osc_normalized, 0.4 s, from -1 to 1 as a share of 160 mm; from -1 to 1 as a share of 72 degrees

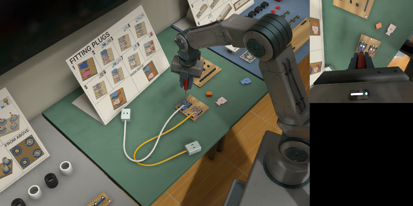R 500 -140 882, 0 -1 -100, -99 -12 0, 20. Base. Camera 147 788 1932, 30 -57 -76, -90 -44 -2

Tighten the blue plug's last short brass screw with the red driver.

[-0.020, 0.006, 0.006, 0.003, 0.005, 0.675, 0.73, 0.000, 0.000, 0.000]
